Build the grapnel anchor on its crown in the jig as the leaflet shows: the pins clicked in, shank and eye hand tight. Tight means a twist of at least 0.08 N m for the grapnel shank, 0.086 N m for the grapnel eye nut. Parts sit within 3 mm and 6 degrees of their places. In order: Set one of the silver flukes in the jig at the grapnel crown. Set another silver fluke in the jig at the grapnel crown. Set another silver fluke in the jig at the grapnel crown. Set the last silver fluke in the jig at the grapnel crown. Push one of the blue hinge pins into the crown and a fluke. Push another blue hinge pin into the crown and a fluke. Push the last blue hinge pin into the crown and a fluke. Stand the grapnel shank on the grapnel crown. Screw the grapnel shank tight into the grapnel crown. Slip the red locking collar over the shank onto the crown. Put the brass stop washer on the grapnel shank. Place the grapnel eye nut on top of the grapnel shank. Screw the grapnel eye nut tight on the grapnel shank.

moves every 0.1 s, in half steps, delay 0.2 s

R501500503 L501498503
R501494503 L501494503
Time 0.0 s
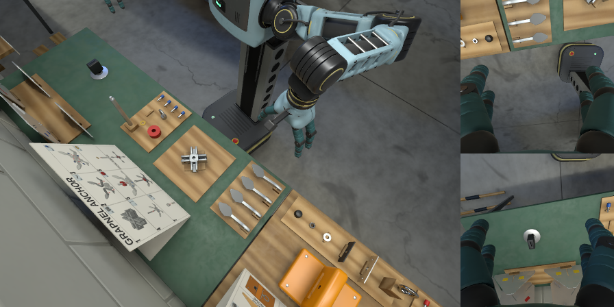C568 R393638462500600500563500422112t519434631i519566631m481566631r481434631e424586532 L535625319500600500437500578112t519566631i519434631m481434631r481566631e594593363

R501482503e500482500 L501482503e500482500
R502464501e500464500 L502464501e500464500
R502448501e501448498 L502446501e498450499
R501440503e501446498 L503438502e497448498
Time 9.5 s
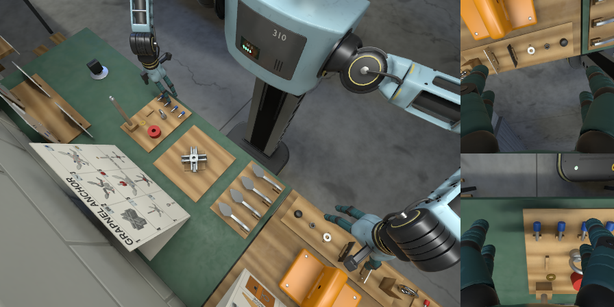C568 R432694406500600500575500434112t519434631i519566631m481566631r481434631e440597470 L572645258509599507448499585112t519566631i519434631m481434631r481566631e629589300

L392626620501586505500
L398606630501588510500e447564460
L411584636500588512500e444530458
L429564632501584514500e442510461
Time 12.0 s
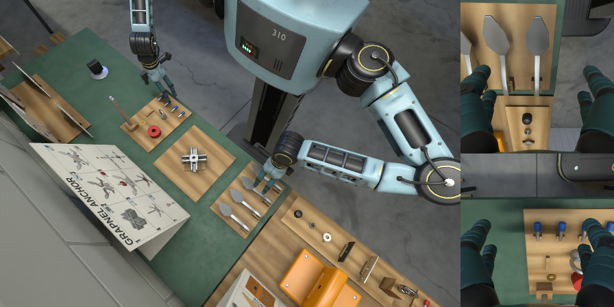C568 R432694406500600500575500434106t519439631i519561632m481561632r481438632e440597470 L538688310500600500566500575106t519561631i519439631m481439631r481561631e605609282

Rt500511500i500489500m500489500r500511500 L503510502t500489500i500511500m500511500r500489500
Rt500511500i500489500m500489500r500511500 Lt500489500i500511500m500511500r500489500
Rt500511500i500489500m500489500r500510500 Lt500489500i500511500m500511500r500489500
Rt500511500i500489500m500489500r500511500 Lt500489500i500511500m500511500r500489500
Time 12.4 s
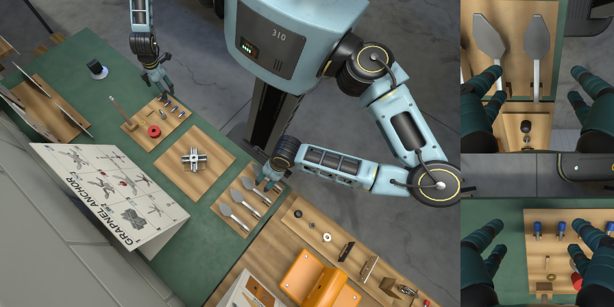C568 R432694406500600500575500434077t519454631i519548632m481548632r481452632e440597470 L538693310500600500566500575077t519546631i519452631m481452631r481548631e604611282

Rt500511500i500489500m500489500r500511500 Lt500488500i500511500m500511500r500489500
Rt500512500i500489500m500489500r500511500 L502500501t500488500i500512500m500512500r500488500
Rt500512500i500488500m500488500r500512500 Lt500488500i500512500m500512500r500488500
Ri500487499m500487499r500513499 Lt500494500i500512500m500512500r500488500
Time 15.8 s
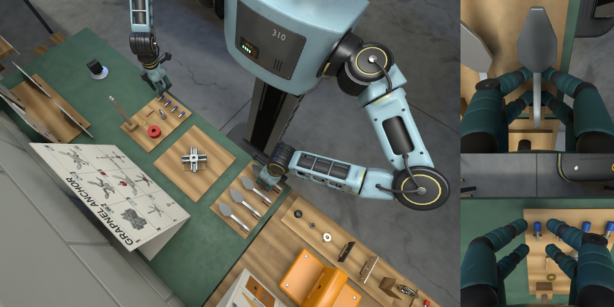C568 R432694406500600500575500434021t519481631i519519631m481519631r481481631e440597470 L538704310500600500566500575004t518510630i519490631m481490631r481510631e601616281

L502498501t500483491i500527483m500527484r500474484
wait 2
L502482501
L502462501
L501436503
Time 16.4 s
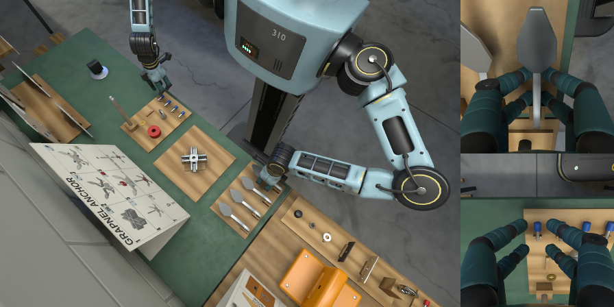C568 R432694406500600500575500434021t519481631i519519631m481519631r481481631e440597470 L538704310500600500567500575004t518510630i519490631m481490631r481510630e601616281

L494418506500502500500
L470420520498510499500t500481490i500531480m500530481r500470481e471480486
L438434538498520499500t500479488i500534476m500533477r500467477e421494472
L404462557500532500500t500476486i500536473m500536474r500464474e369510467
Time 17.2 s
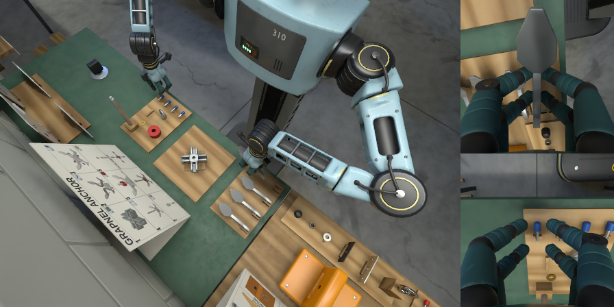C568 R432694406500600500575500434021t519481631i519519631m481519631r481481631e439597470 L520686320501600500580500560003t518509630i519490631m481490631r481509630e584613276

L368498583501544503500
L366498582501544503500
L367500580501542503500
L374502577502540504500
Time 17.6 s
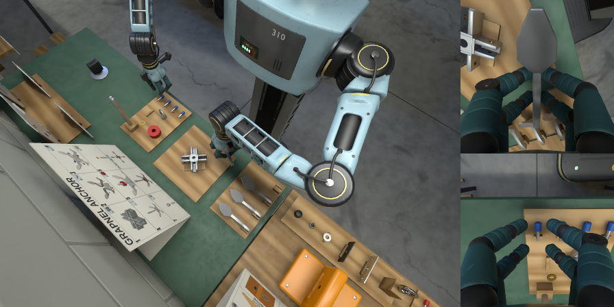C568 R432694406500600500575500434021t519481631i519519631m481519631r481481631e440597470 L496687334502600499593499536003t518509630i519490631m481490631r481509630e553617281

L385506569502538504500
L414518552501530505500
L443532534500520504500
L475544515
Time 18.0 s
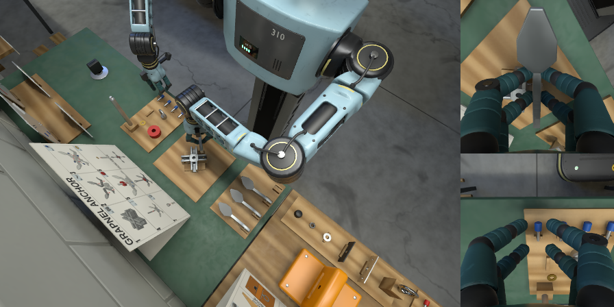C568 R432694407500600500575500434021t519481631i519519631m481519631r481481631e440597470 L473688347502600500599498513003t518509630i519490631m481490631r481509630e531618296

L493548505501504503500
L500534500
L501518498
hold
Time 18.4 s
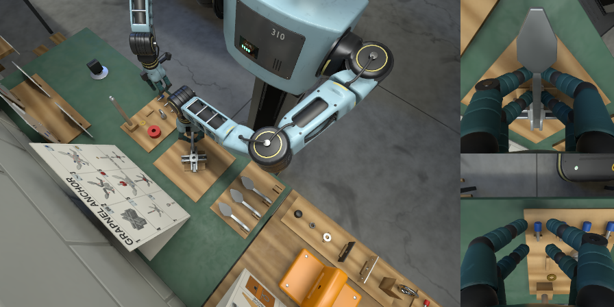C568 R432694406500600500575500434021t519481631i519519631m481519631r481481631e440597470 L468695351501600500600499506003t518509630i519490631m481490631r481509630e525621304

Lt501477487i500536473
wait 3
L504500500
L506504501
L505508503
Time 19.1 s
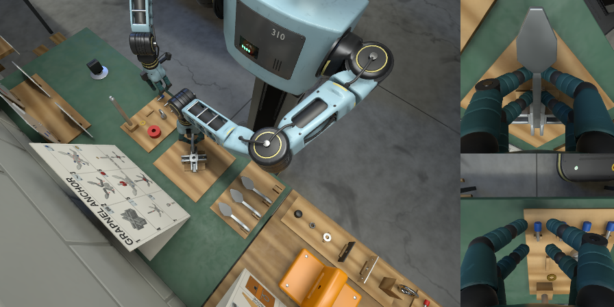C568 R432694406500600500575500434021t519481631i519519631m481519631r481481631e440597470 L468697350500600500600500506003t519509630i519490631m481490631r481509630e525622304

L503510502
L503512502
L503512499
L503512499
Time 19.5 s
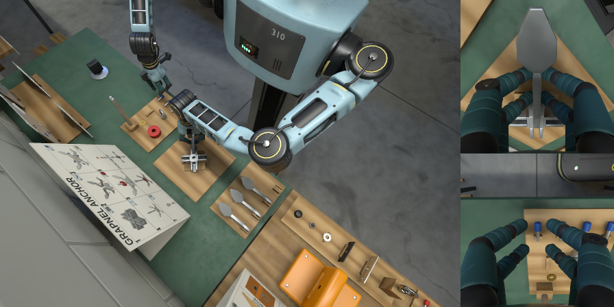C568 R432694406500600500575500434021t519481631i519519631m481519631r481481631e440597470 L468698351500600500600500506003t519509630i519490631m481490631r481509630e525623304

L503510499
L504510500
L503510499
L502512501
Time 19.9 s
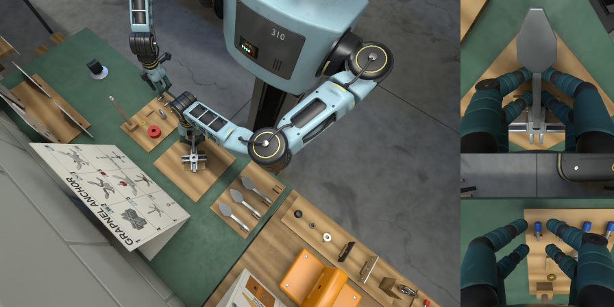C568 R432694406500600500575500434021t519481631i519519631m481519631r481481631e440597470 L468701351500600500600500506003t519509630i519490631m481490631r481509630e525624305

L502512501
L503510499
L504506498
L505502496
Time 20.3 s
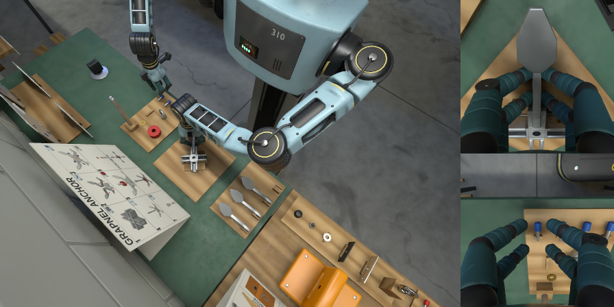C568 R432694406500600500575500434021t519481631i519519631m481519631r481481631e440597470 L468703351500600500600500506003t519509630i519490631m481490631r481509630e525625306

L503500495
hold
hold
hold
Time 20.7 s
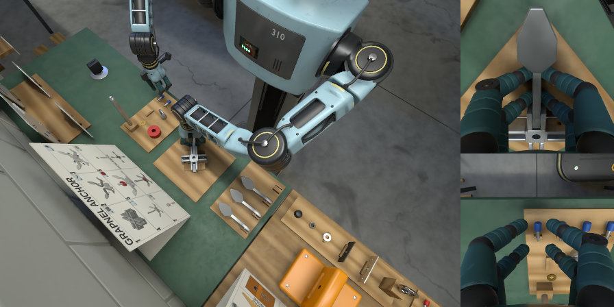C568 R432694406500600500575500434021t519481631i519519631m481519631r481481631e440597470 L468704350500600500600500506003t519509630i519490631m481490631r481509630e526625306

Lt500488495i500521489m500520489r500480489
Lt500500501i500499500m500501500r500501500
L503496499t500502500i500498500m500498500r500502500
L503492499t500504500i500496500m500496500r500504500
L503472499t500508500i500492500m500492500r500508500
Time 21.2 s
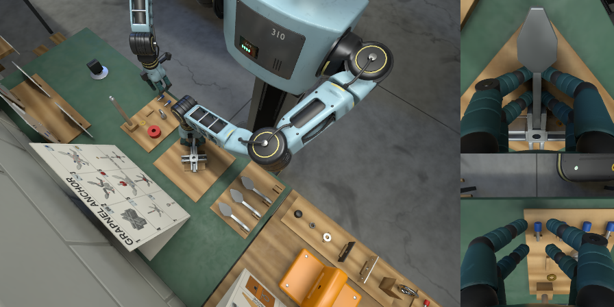C568 R432694407500600500575500434021t519481631i519519631m481519631r481481631e439597470 L468704350500600500600500506005t519510631i519489631m481489631r481510631e526625306

L505448499t500509500i500492500m500492500r500508500
L514422492500496500500t500506500i500495500m500494500r500506500
L526410480500492500500t500502500
L553426457500480500500e545472438
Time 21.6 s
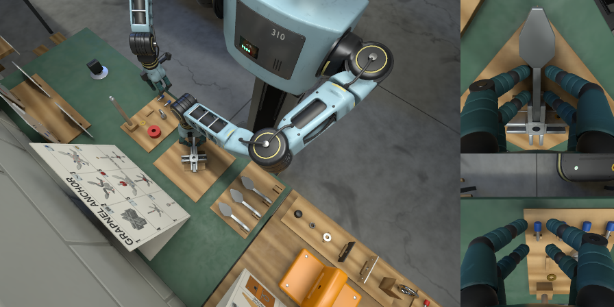C568 R432694406500600500575500434021t519481631i519519631m481519631r481481631e439597470 L468700350500600500600500506020t519518631i519482631m481483631r481517631e526623304

L579454433500472500500
L602478414501462498500
L612490404501458498500
L616496401499456497500
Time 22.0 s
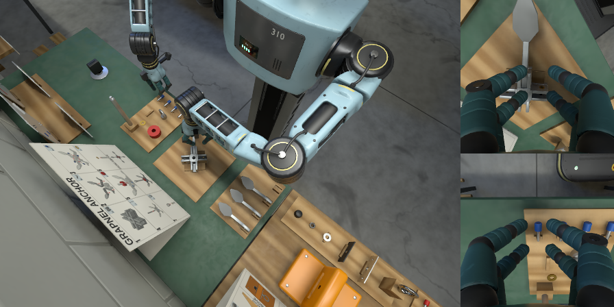C568 R432694407500600500575500434021t519481631i519519631m481519631r481481631e439597470 L476687343499600500599501516024t519520631i519480631m481480631r481520631e533618293

L618498402499456497500
L617500404499456497500
L618498402499456497500
L618498402499456497500
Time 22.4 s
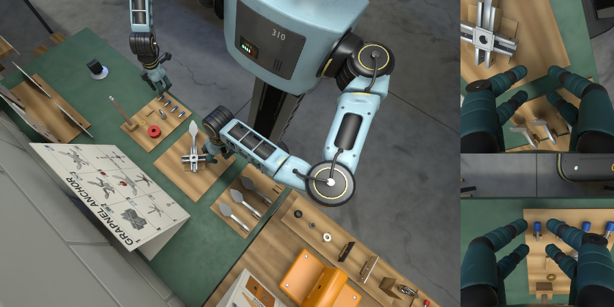C568 R432694406500600500575500434021t519481631i519519631m481519631r481481631e440597470 L496686326499600500591501541024t519520631i519480631m481480631r481520631e556615280

L615500403499458497500
L605510411501462498500
L590522425499466497500
L561536452499478497500
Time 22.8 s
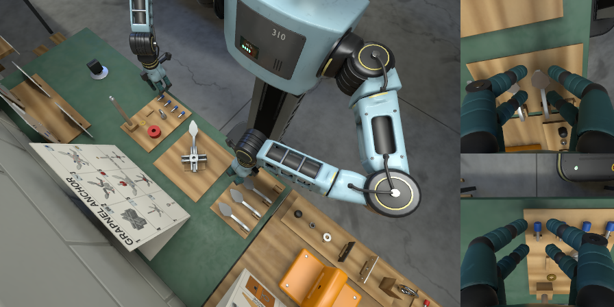C568 R432694406500600500575500434021t519481631i519519631m481519631r481481631e440597470 L516685308499600500577501564024t519520631i519480631m481480631r481520631e583611276

L530542476
L510532492
L503516499
hold
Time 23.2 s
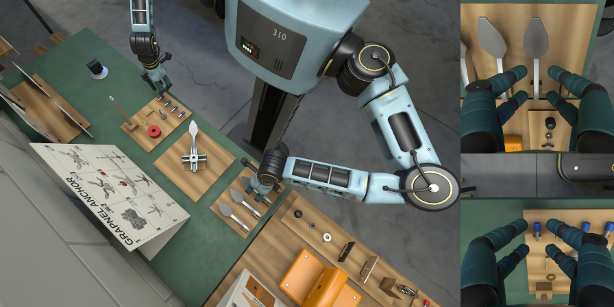C568 R432694406500600500575500434021t519481631i519519631m481519631r481481631e439597470 L528691298500600500566500575024t519520631i519480631m481480631r481520631e598611279

hold
hold
L502514501
L500530500
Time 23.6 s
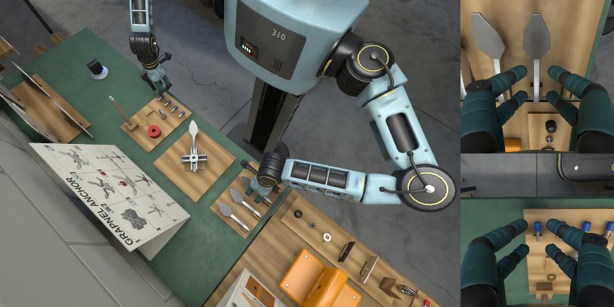C568 R432694406500600500575500434021t519481631i519519631m481519631r481481631e439597470 L528693298500600500566500575024t519520631i519480631m481480631r481520631e597611279

L500542500
L500544500
L502540501
L503536502
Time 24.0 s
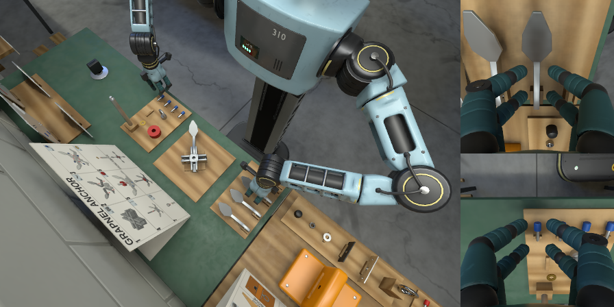C568 R432694406500600500575500434021t519481631i519519631m481519631r481481631e439597470 L528697298501600500566500575024t519520631i519480631m481480631r481520631e596613279

L502522501
L502510501
hold
hold
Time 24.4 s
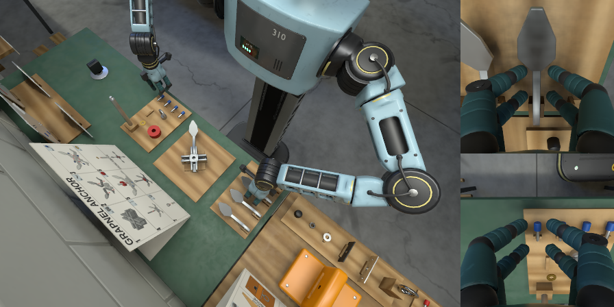C568 R432694406500600500575500434021t519481631i519519631m481519631r481481631e439597470 L528704298501600500567500575024t519520631i519480631m481480631r481520631e594616279

hold
Lt500495500i500505500m500505500r500496500
hold
Lt500495500i500505500r500496500
Lt500495500i500505500m500505500r500496500
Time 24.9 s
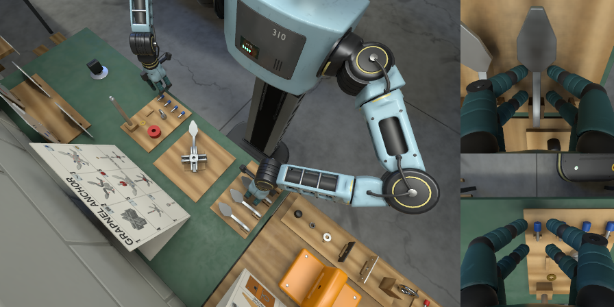C568 R432694406500600500575500434021t519481631i519519631m481519631r481481631e439597470 L528704298500600500566500575019t519518631i519482631m481482631r481519631e594616279

Lt500495500i500505500m500505500r500496500
Lt500495500i500505500m500505500r500496500
Lt500495500i500501500m500505500r500496500
Lt500501500m500499500r500496500
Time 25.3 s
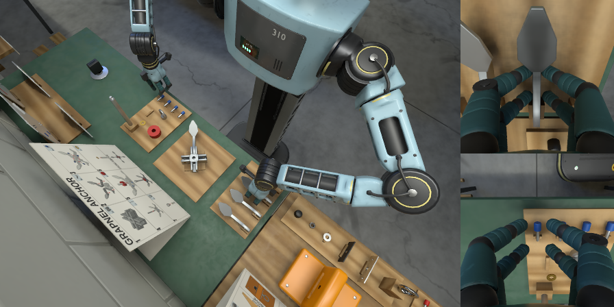C568 R432694406500600500575500434021t519481631i519519631m481519631r481481631e439597470 L528704298500600500566500575009t519512631i519487632m481487631r481514631e594616279

Li500500499r500496500
Lt500497499i500504499m500503499r500499500
Lt500487495i500518492m500518492r500485493
Lt500478489i500532482m500532482r500472483
Lt500473483i500539472m500538473r500463473
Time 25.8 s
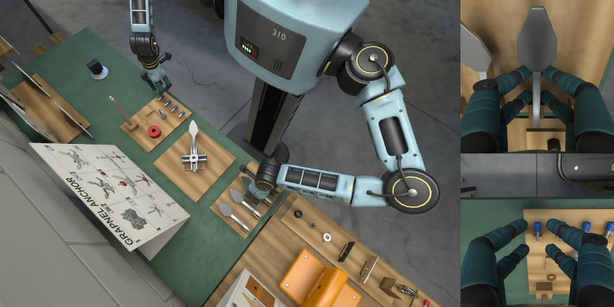C568 R432694406500600500575500434021t519481631i519519631m481519631r481481631e439597470 L528704298500600500566500575009t519512631i519487631m481487631r481511631e594616279

Lt500474484i500537473m500537474r500464474
L502490501t500477486i500535476m500534477r500467477
L502474501t500482491i500528483m500527484r500474484
L502448501t500481490i500530482m500529483r500473483
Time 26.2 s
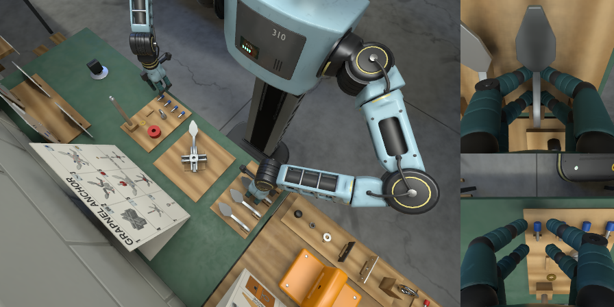C568 R432694406500600500575500434021t519481631i519519631m481519631r481481631e439597470 L528704298500600500566500575003t519509630i519489631m481490631r481509630e594616279

L499424502t500482491i500528483m500527484r500474484
L480416511500494500500t500481490i500530482m500529483r500472483
L446426524500484500500t500478488i500533478m500532479r500469480
L408448539500474500500t500476486i500536475m500535476r500466477e403500480
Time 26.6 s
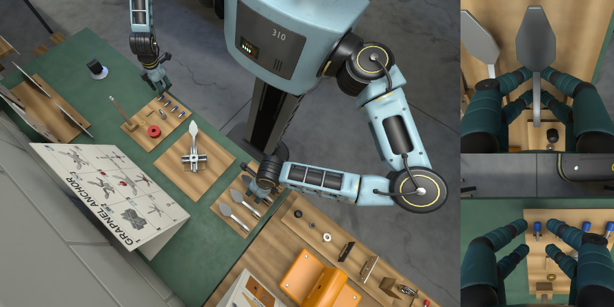C568 R432694406500600500575500434021t519481631i519519631m481519631r481481631e440597470 L528696298500600500566500575004t519509630i519489631m481490631r481510630e596613279

L378472549500464500500t500475485i500537473m500537474r500465475e363510485
L360490557500460500500
L355496561500458500500
L354498563501458503500
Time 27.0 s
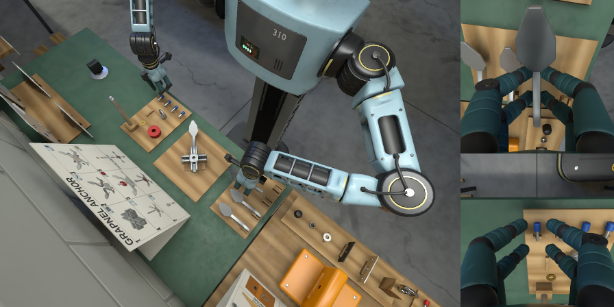C568 R432694406500600500575500434021t519481631i519519631m481519631r481481631e439597470 L514686303500600500555500583003t519509630i519489631m481490631r481509630e582612276

L356498564501458503500
L354498563500456504500
L354498563498456503500
L358500560498458503500
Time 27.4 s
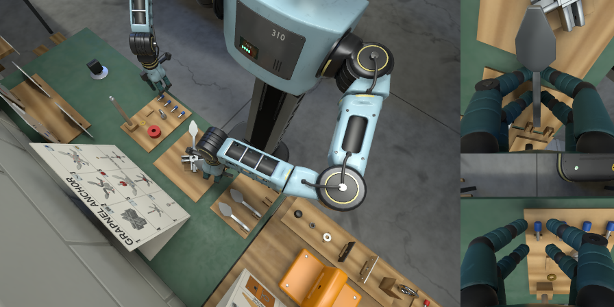C568 R432694406500600500575500434021t519481631i519519631m481519631r481481631e440597470 L487686314502600500532499595003t519509630i519489631m481490631r481509630e554617281

L363504559500460504500
L386512549500466504500
L417524535500476504500
L454538519498486503500
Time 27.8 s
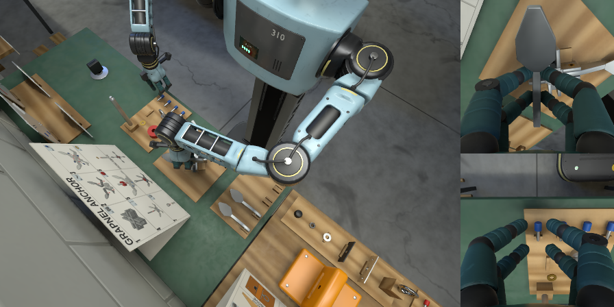C568 R432694406500600500575500434021t519481631i519519631m481519631r481481631e440597470 L461687325502600500506500600003t519509630i519489631m481490631r481509630e531619296

L480548507
L496544500
hold
hold
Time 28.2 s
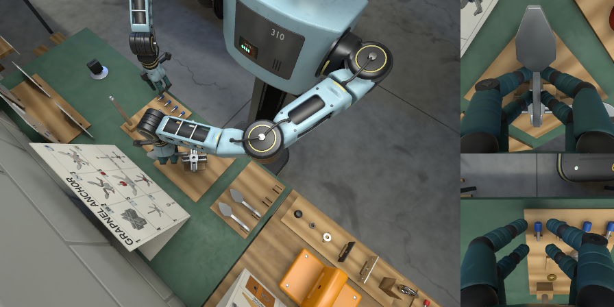C568 R432694407500600500575500434021t519481631i519519631m481519631r481481631e440597470 L450693330502600500494500600003t519509630i519489631m481490631r481509630e521622309

hold
hold
hold
hold
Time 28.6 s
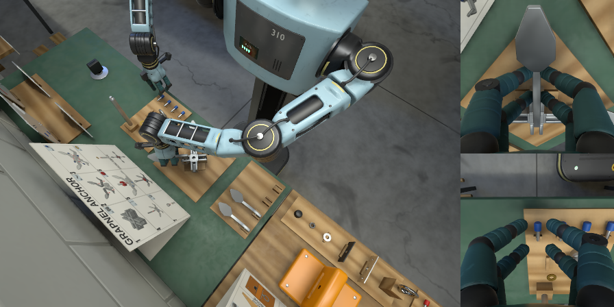C568 R432694406500600500575500434021t519481631i519519631m481519631r481481631e440597470 L449696330501600500494500600003t519509630i519489631m481490631r481509630e521623311

hold
L505498499
hold
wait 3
L502500501
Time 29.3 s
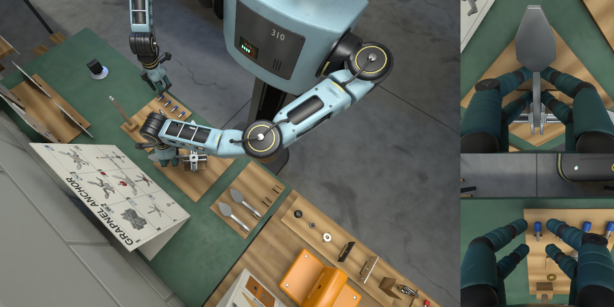C568 R432694406500600500575500434021t519481631i519519631m481519631r481481631e440597470 L450697329500600500494500600003t519509630i519489631m481490631r481509630e522623310

L502504501500502500500
L502510501
L502512501499502502500
L503512499
L504510500
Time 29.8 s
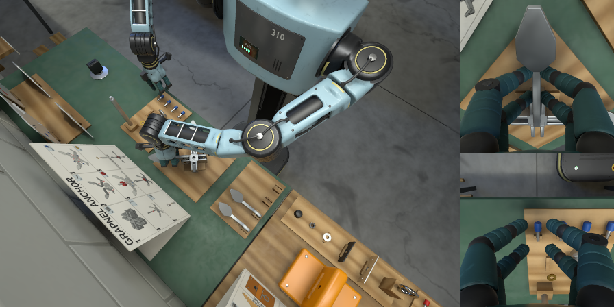C568 R432694406500600500575500434021t519481631i519519631m481519631r481481631e440597470 L449698329501600500495500600003t519509630i519489631m481490631r481509630e521624311

L504510500
L503510499
L503510499
L503510499
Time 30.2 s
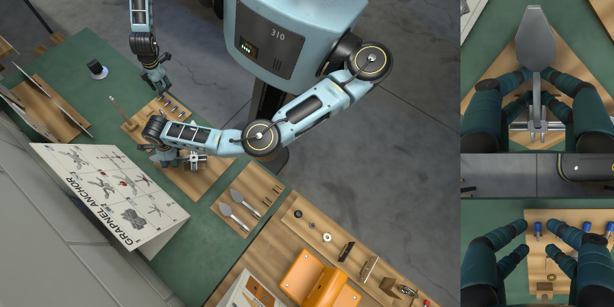C568 R432694407500600500575500434021t519481631i519519631m481519631r481481631e440597470 L450700330500600499496501600003t519509630i519489631m481490631r481509630e521625311

L503512502
L504512500
L504508500i500538472
L505504499
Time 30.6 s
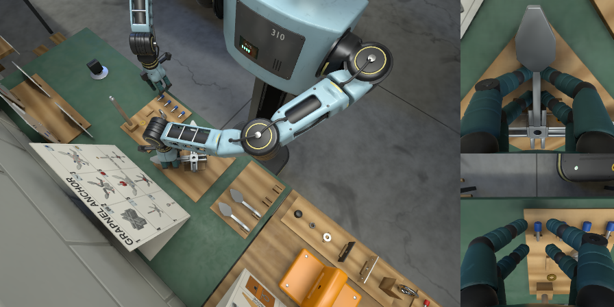C568 R432694406500600500575500434021t519481631i519519631m481519631r481481631e440597470 L449703330500600500496500600003t519509630i519489631m481490631r481509630e521626313

L506502501
L507500500
hold
hold
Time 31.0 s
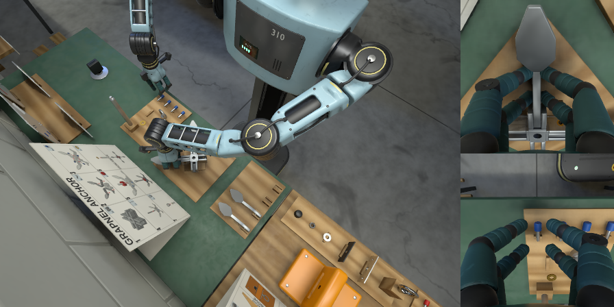C568 R432694406500600500575500434021t519481631i519519631m481519631r481481631e440597470 L450704330500600499496501600003t519509630i519490631m481490631r481509630e521626313

L504498500
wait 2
Lt500481490i500530481m500529482r500472483
Lt500493497i500511495m500511495r500490495
L504496500t500501500i500499500m500499500r500501500
L504492500t500503500i500497500m500497500r500503500
L504472500t500505500i500495500m500495500r500505500
L505446499502502501500t500509500i500492500m500491500r500509500
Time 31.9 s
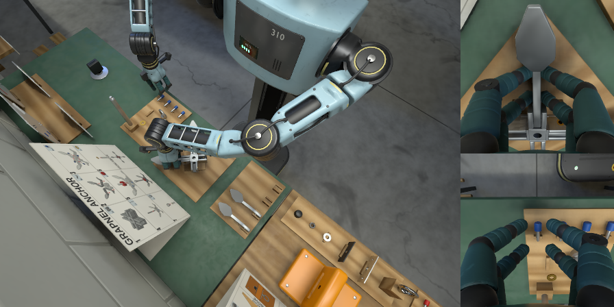C568 R432694406500600500575500434021t519481631i519519631m481519631r481481631e440597470 L450704330500600499495501600006t519510631i519488631m481489631r481511631e522626312

L514422492502504501500t500509500i500492499m500493500
L529410482501508498500t500505500i500495499r500505500
L561426464501518498500i500499500
L591452444501528498500
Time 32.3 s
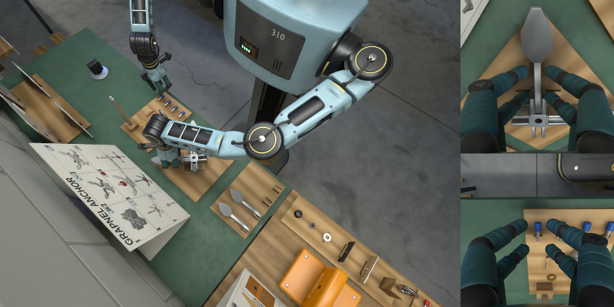C568 R432694406500600500575500434021t519481631i519519631m481519631r481481631e440597470 L451696329499600500497500600021t519519631i519481631m481482631r481518631e523623308

L614478428501536498500
L626490419501540498500
L632496417499542497500
L632498417499542497500
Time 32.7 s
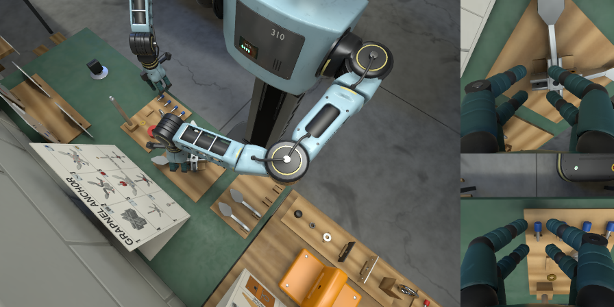C568 R432694406500600500575500434021t519481631i519519631m481519631r481481631e440597470 L464686321499600500511500599024t519520631i519480631m481480631r481520631e535618292

L631498419499542497500
L631498419502542497500
L632500417502542497500
L631502419500542496500
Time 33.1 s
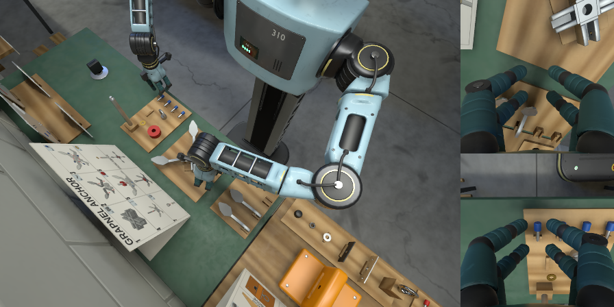C568 R432694406500600500575500434021t519481631i519519631m481519631r481481631e440597470 L487685306498600499536501593024t519520631i519480631m481480631r481520631e558615279

L620510426499538497500
L602520437499532497500
L566534458501522498500
L534542478
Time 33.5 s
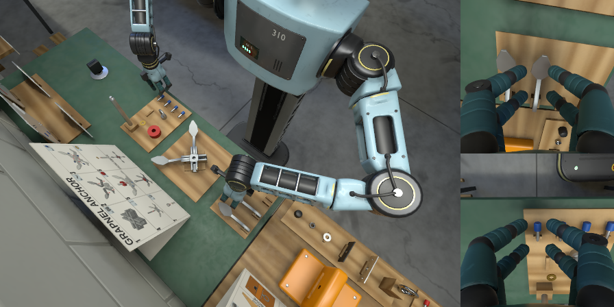C568 R432694406500600500575500434021t519481631i519519631m481519631r481481631e440597470 L509686292499600500559501581024t519520631i519480631m481480631r481520631e582611276

L510532494
hold
L502504501
hold
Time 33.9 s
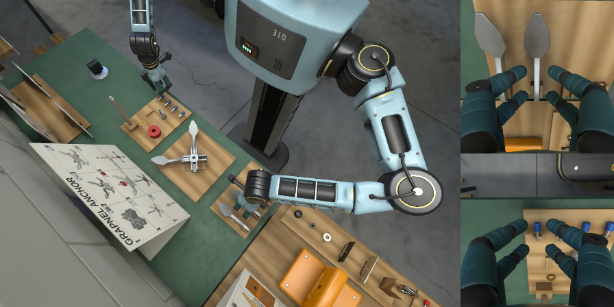C568 R432694406500600500575500434021t519481631i519519631m481519631r481481631e440597470 L518692286500600501566500575024t519520631i519480631m481480631r481520631e590612277

hold
L502514501
L500528500
L500540500
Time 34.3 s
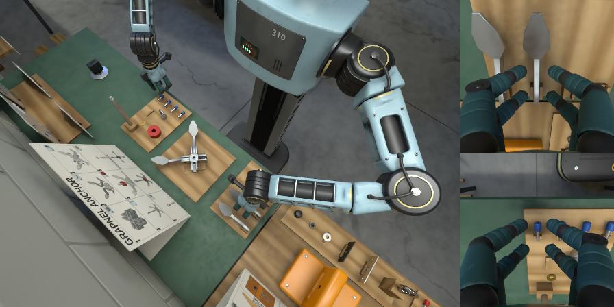C568 R432694406500600500575500434021t519481631i519519631m481519631r481481631e440597470 L518693286500600500566500575024t519520631i519480631m481480631r481520631e590612277

L502544501
L502542501
L502536504
L502522501
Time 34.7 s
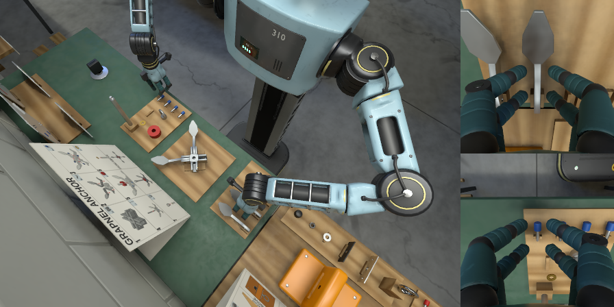C568 R432694406500600500575500434021t519481631i519519631m481519631r481481631e440597470 L518699286500600500566500575024t519520631i519480631m481480631r481520631e588615277

hold
hold
hold
hold
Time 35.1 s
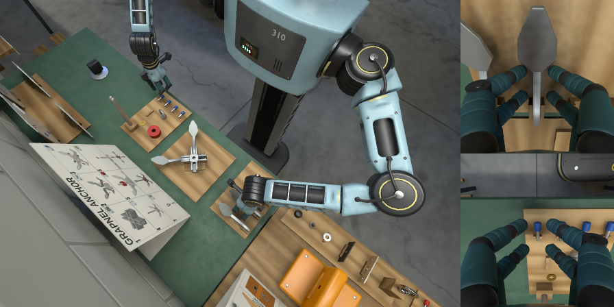C568 R432694406500600500575500434021t519481631i519519631m481519631r481481631e440597470 L518704286500600500566500575024t519520631i519480631m481480631r481520631e587617278

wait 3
L501500503
hold
hold
L502498501
hold
Lt500496500i500505500m500505500r500496500
hold
